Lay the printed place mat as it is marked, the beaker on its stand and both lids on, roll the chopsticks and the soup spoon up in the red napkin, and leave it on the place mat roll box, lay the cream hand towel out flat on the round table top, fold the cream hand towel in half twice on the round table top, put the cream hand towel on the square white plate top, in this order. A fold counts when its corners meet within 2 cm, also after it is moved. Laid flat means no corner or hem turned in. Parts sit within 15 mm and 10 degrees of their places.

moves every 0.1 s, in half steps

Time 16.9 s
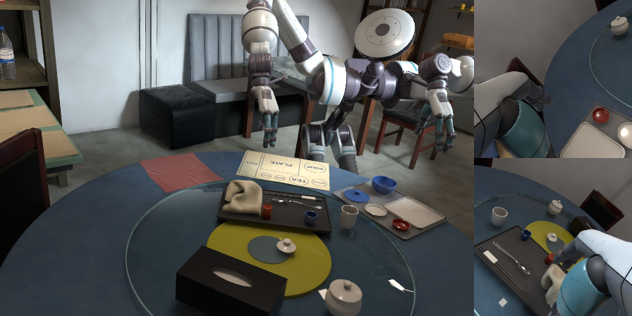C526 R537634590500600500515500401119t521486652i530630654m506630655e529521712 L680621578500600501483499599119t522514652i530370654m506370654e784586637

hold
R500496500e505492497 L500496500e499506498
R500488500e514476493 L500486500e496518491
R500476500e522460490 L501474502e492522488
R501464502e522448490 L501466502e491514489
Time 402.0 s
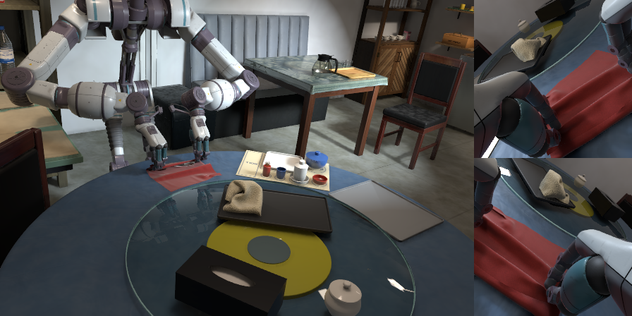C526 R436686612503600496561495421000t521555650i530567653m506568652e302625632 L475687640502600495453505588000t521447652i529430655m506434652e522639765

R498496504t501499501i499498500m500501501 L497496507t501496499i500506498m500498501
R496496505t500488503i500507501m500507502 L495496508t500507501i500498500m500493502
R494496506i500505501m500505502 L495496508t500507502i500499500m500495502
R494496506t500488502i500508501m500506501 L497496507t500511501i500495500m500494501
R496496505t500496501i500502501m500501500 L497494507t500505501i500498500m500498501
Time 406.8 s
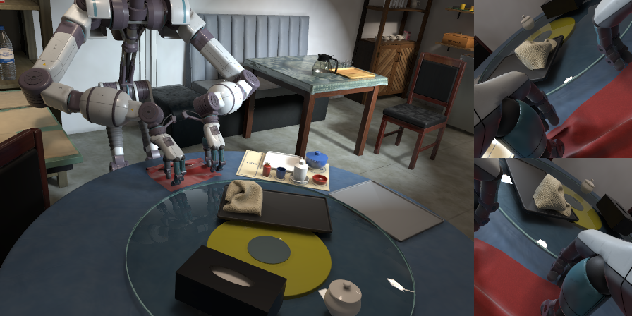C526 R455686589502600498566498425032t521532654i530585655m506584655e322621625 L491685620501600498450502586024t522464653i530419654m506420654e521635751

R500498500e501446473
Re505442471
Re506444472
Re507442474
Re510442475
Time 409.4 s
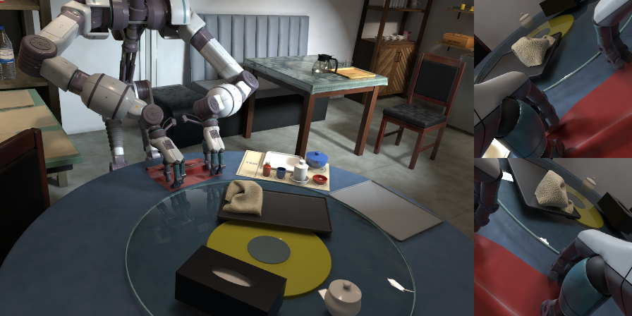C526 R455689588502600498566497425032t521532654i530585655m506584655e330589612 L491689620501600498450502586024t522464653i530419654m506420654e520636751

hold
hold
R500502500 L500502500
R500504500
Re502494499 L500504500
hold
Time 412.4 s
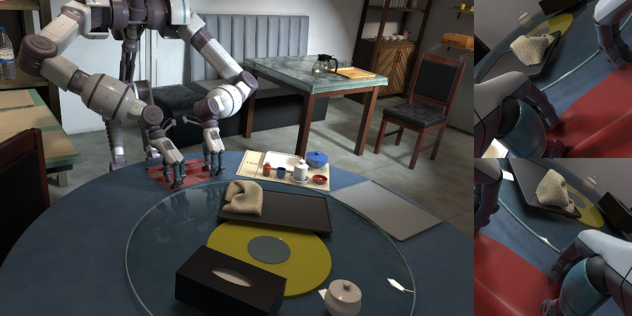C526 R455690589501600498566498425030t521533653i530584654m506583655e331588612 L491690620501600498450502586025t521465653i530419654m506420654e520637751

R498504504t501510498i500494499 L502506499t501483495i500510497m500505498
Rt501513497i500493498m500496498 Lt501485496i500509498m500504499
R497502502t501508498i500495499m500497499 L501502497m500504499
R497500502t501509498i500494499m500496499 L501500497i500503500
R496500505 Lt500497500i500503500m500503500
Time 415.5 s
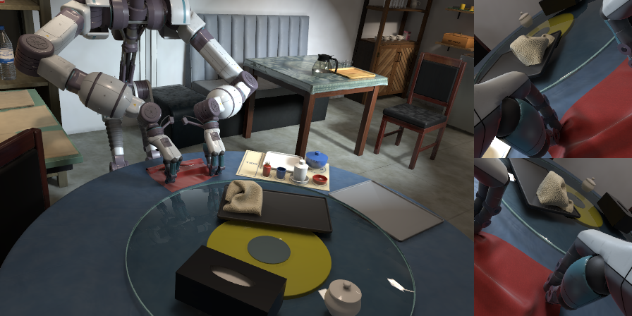C526 R452688591501600498566498425000t520550654i529563655m506562654e328588612 L492691618501600498450503586000t522445650i530432653m506435652e520637751

R507498496503500501500t502484500i500517500m499521501
R507500496504500502500t501482500i500518499m500514500
R506500494i500511499m500508500
R507498493502500503500
R506500494
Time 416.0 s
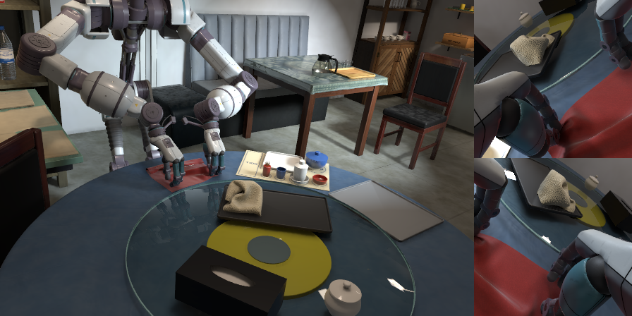C526 R454688590500600500567500426031t522532653i530584655m505584655e330587612 L492691618501600498450503586000t522445650i530432653m506435652e520637751

R506498494503500501500e512490497
R504500495503500501500
R506498494502500503500
hold
hold
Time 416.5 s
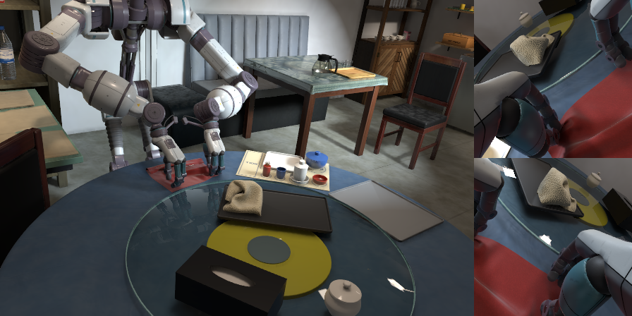C526 R455688589498600502567503426033t522531653i530585655m505585655e333585611 L492691618501600498450503586000t522445650i530432653m506435652e520637751

hold
R501500497
hold
hold
R501504502
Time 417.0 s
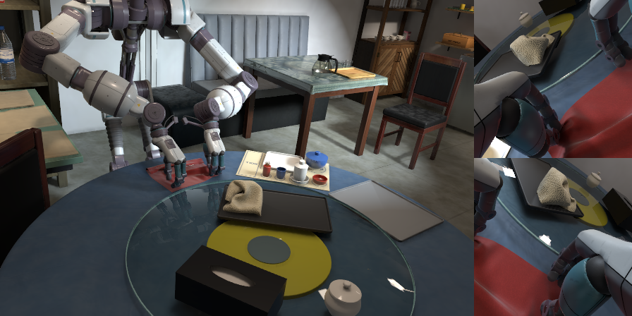C526 R455688589498600502567503425033t522531653i530585655m505585655e333585611 L492691618501600498450503586000t521445650i530432653m506435652e520637751

R500506500
R500508500
R500506500
hold
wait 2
R500504500
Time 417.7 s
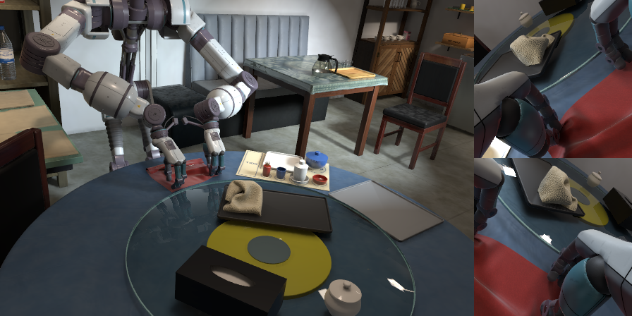C526 R455689589498600502567503425033t522531653i530585655m505585655e334586611 L492691618501600498450503586000t521445650i530432653m506435652e520637751

hold
R500504500
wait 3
R500502500
R500504500
hold
hold
R498504501m500500499
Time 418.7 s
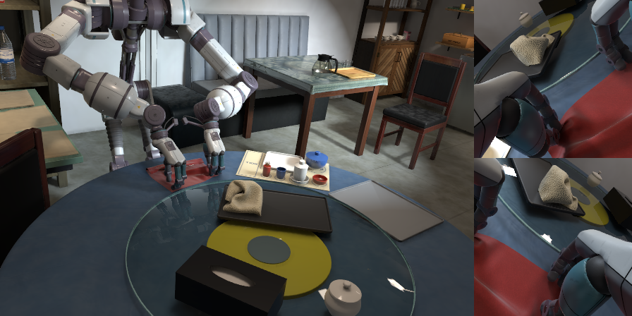C526 R455690589498600502567503425033t522531653i530585655m506585655e334586611 L492691618501600498450503586000t521445650i530432653m506435652e520637751

R497504502
R496504505
R494504506
R494504506i501499500m500500501
R494504506
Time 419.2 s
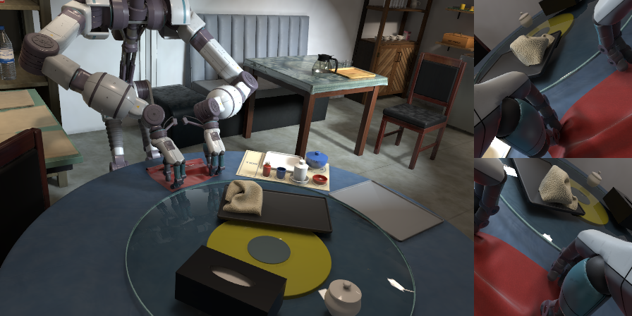C526 R455690590498600502567503425033t522531653i530586655m506585654e333587611 L492691618501600498450503586000t521445650i530432653m506435652e520637751

R494504506
R494504506
Ri500498500
R498506504
R498506504i499498500
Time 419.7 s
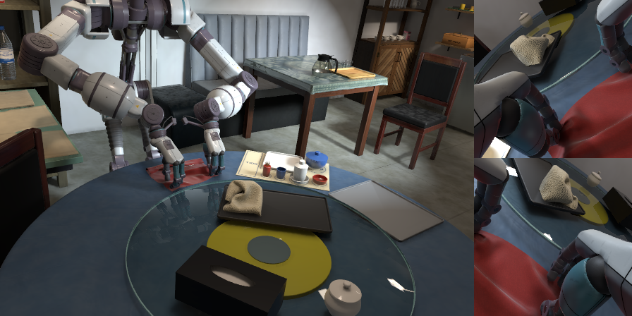C526 R454690591498600502567503425033t522531653i530586655m506585655e332587611 L492691618501600498450503586000t521445650i530432653m506435652e520637751

hold
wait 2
Rt500501500i500497500m500499500
R497506502t500505499i500495499m500497499
R495506503t500511498i500492498m500496499
R495506503t500511498i500492498m500496499
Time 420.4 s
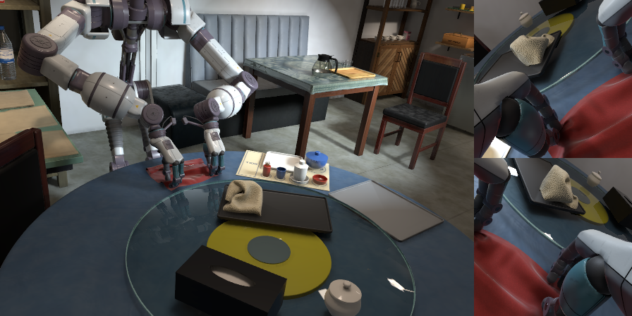C526 R453690591498600502567503425021t522539652i530580654m506582654e331587611 L492691619501600498450503586000t521445650i530432653m506435652e520637751

R497504502t501513497i500491498m500495499
R497502502t501511497i500492498m500495498
Rt501508498i500493499m500495499
R498500501t500505499
R499500503t500503499i500497499m500497500
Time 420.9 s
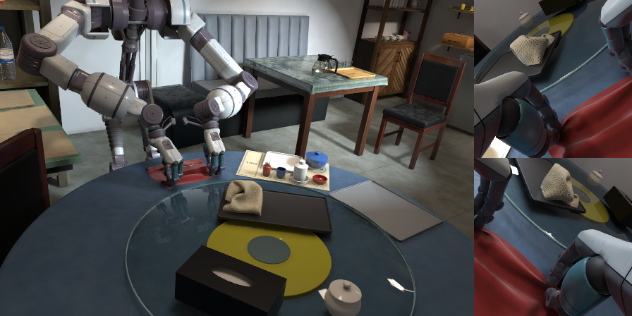C526 R452690592498600502567503425001t523551649i530570652m506575653e331587612 L492691618501600498450503586000t521445650i530432653m506435652e520637751

R498500504t500504499i500496499m500497500
Rt500504499m500497500
R497500502t500505499i500495499
Rm500498500
Rt500506499i500494499m500498500
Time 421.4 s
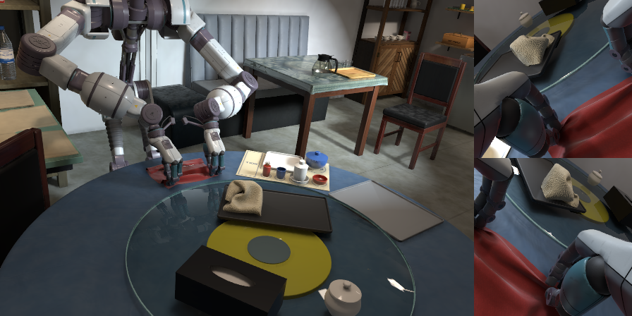C526 R452690593498600502567503425000t523552650i530570653m506571653e330587612 L492691618501600498450503586000t521445650i530432653m506435652e520637751

R498500501i500493498m501498499
R497500502t501507498m501497500
R497502502i499492498
R498502504t501508498m500498500
Rt501508497
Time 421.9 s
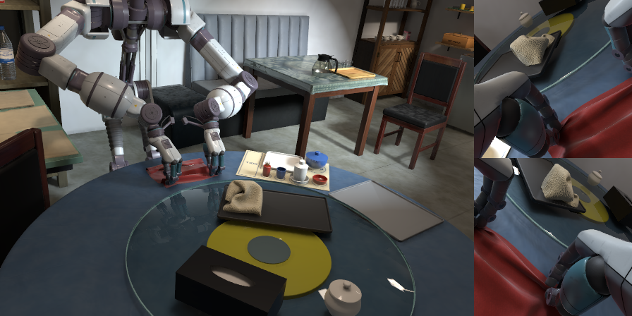C526 R451690593498600502567503425000t522552651i529570654m506568652e329587612 L492691618501600498450503586000t521445650i530432653m506435652e520637751

Rt501509497i500491497m500498500
Rt501510497
hold
R500502500i500490497
Rm500498499
Rt501510496i499489496
Rt501511496
hold
L500500500
R499500498e503492498 L500496500
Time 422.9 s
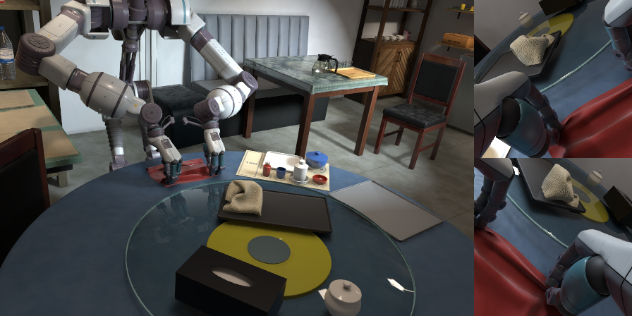C526 R451690593498600502567503425000t522552651i530569654m506567653e329587612 L492691619501600498450502586000t521445650i530432653m506435652e520637751

R501494497 L500492500
R501488494 L499486498
R501482494 L499480498
R498478494 L497476499
R498474497 L497474499
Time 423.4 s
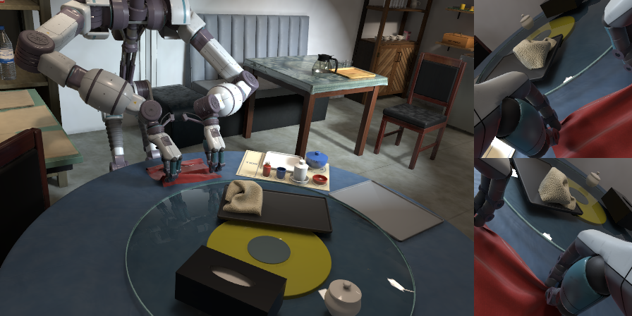C526 R451686592498600502567503425000t522552651i529569654m506567653e329585611 L491687618501600498450503586000t521445650i530432653m506435653e520636750

R497474499 L497472502t500507504i500498502m500500502
R495472503 L494472506t500505504i500500502m500502502e511486498
R491474508 L492472510t500503503i500502501
R488472515 L489472512t501500500i500502500m500501500
R487472516e484480498 L487472513t501492498i500506498m500502499
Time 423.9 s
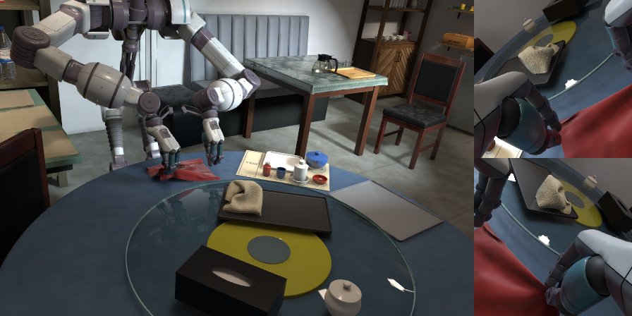C526 R449679594498600502567503425000t522552651i529569654m506567653e326581611 L490679621501600498450503586000t521450653i530433655m506436654e522634750

R492480510 L489480509t502488496i500509497m500503498
Lt502482494i500512496m501505498
Lt501493497i500505498m500501499
Lt500500499i500501500m500499501
hold
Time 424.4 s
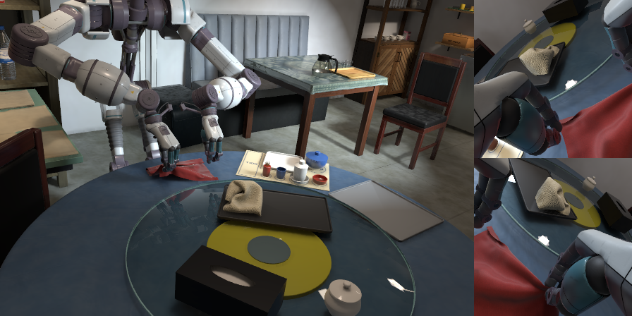C526 R449677595498600502567503425000t522552651i529569654m506567653e324579611 L489678621501600498450502586000t521448653i530434655m506437654e523633750

L500500500t500498499i500502499
Lt500498500i500501499m500499500
L501502497t500506500i500494500m500492500
L498506494501502502500t500517501i500486501m500479503
L499510491503504501500t500522501i499483501m500478501
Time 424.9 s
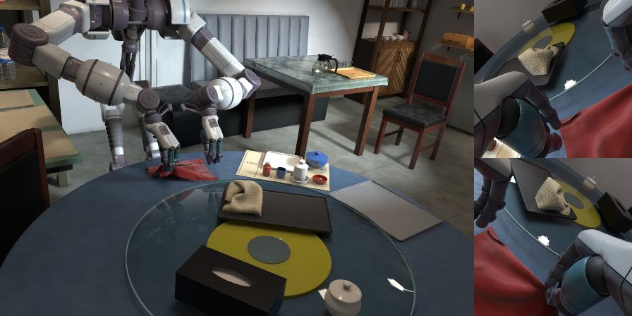C526 R449677595498600502567503425000t522552651i529569654m506567653e324579611 L489678621501600498451502587015t521459653i530425655m506423656e523633750

L500512488503506501500i499485500m500486499
L500514488503506501500m500494498
L500514488504506502500
L498512487502506503500t501501500
L501512487501506502500
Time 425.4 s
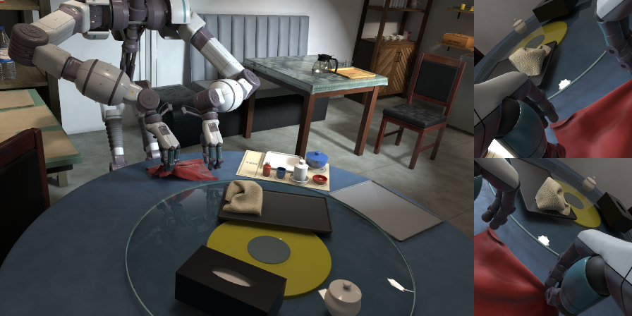C526 R449677595497600502567503425000t522552651i529569654m506567653e325579611 L489682617499600501455499589038t521471654i530413655m506413654e522633747

L500514488503504501500
L500514488503504501500
L500514488503504501500
L500514493501504502500
L499516496
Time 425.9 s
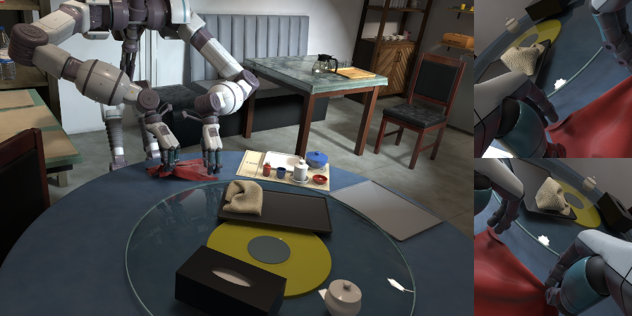C526 R449677595497600502567503425000t522552651i529569654m506567653e325579611 L489685615499600503458497591038t521471654i530413655m506413654e520634745

L500518500
L498516501
L500510500
L500504500
hold
hold
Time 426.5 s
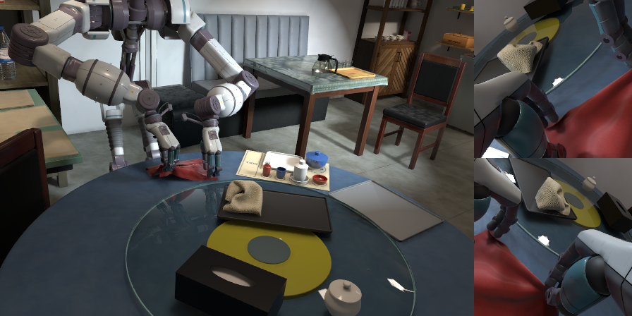C526 R449677595498600502567503425000t522552651i529569654m506567653e324579611 L488688615498600503458497591038t521471654i530413655m506413654e520635745

L500500500
hold
L500502500
L500504500
L500506500
L500508500
hold
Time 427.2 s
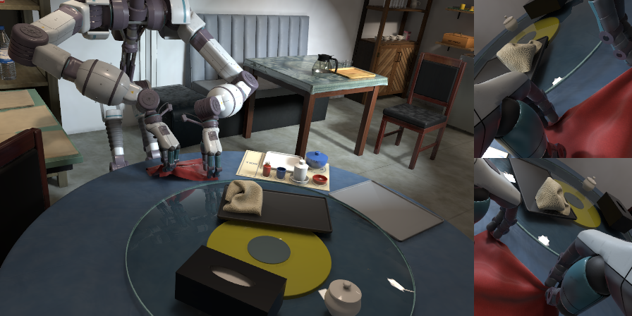C526 R449677595498600502567503425000t522552651i529569654m506567653e324579611 L488689615498600503458497591038t521471654i530413655m506413654e519635746

hold
hold
hold
L500502500
L500504500
hold
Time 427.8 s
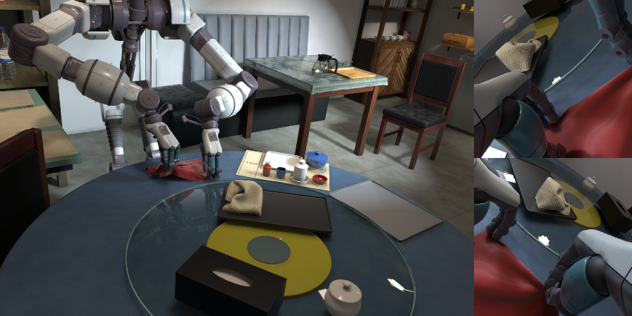C526 R449677595498600502567503425000t522552651i529569654m506567653e324579611 L488690615498600503458497591038t521471654i530413655m506413654e519636746

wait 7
L500502500
hold
hold
hold
L500502500
L500504500
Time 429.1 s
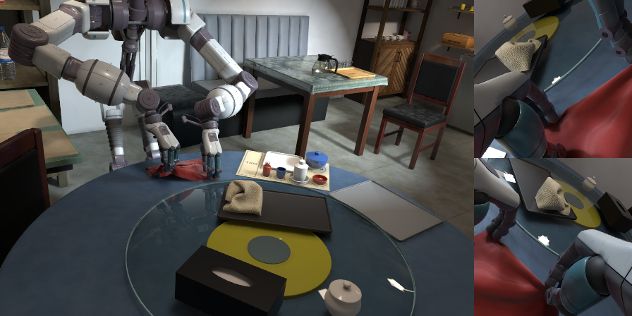C526 R449677595498600502567503425000t522552651i529569654m506567653e324579611 L488690615498600503458497591038t521471654i530413655m506413654e519636746

hold
hold
L498504501t500499500i500501500m500502501
L498504504t500497500i500503500
L497502507i500502500m501500500
L497504507t500493499i500505499m500502499
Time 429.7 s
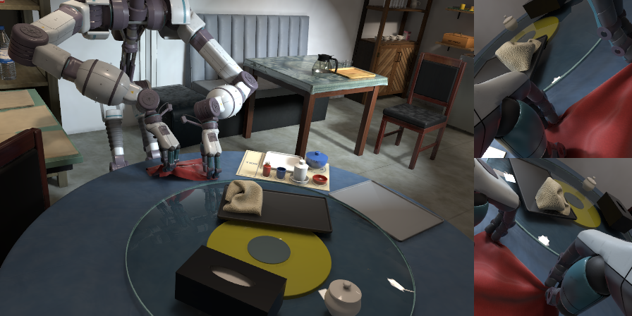C526 R449677595498600502567503425000t522552651i529569654m506567653e325579611 L488690616499600502458497591034t522469654i529415655m506414655e519636746

L498504504t500497500i500503500m500504500
L498502504t500494499i500504499m500503500
L499502506t501487497i500509498m500505499
L497502507t502479494i500514496m500507498
Lt502482494i500512497m500507498
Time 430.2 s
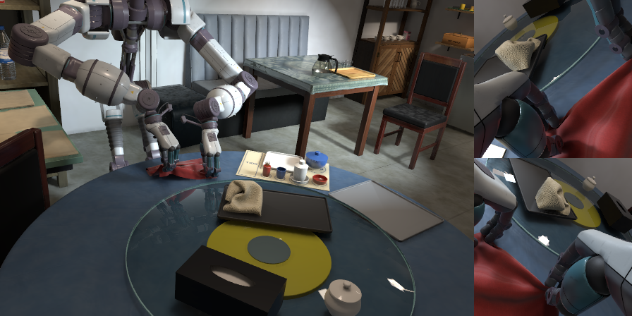C526 R449677595498600502567503425000t522552651i529569654m506567653e324579611 L488691617499600503458497591016t522457651i529423653m506419654e519636747

L498500504t500492497e504494499
L498500504t500495499i500505499m500503499
L498500504t500495499m500503500
L498500504t501493498i500506498m500503500
L498498504t501493498i500507498m500504500
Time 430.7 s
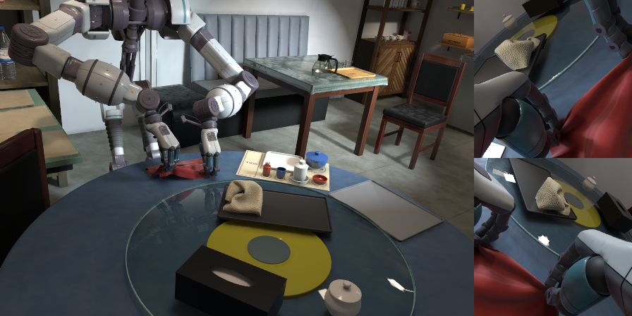C526 R449677595498600502567503425000t522552651i529569654m506567653e324579611 L487691618498600503458497591000t523445648i530432651m506427652e520636748

L498500504i500506498
L499500506t501493498i500508498m500503500
L499500506t501492498
L499500506t502491497i499509497m500502499
L498502504t502490497i499510497m500503500
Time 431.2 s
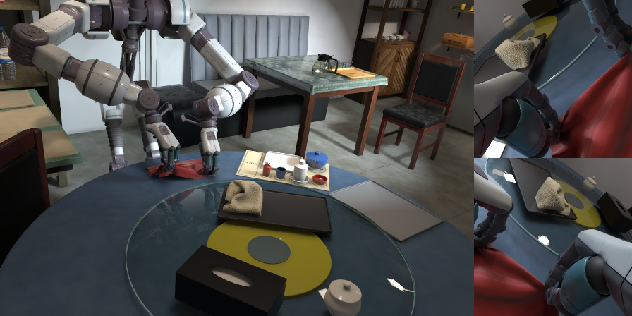C526 R449677595498600502567503425000t522552651i529569654m506567653e324579611 L487691619498600503458497591000t522444649i530431653m506431652e520636749

L498502504
L498500504t502490496i500511496m500502500
L499500506t502488496i500512496m500503499
hold
Li499512495
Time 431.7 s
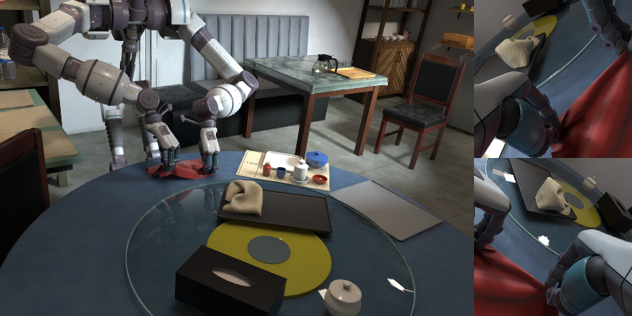C526 R449677595498600502567503425000t522552651i529569654m506567653e324579611 L486691620498600503458497591000t521444650i530432654m506434652e520636749

Lt502487495i499513495m500502499
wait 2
Li499514495
L500498500m501503500
hold
L499494498t503486494m500503499
L499492498i500514494
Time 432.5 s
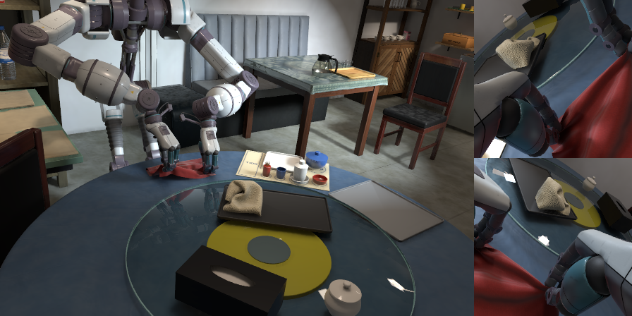C526 R449677595498600502567503425000t522552651i529569654m506567653e325579611 L486690620498600503458497591000t521444650i529432654m506435652e520636749

L499488498
L497490499
L497490499
L497490499
L499488498
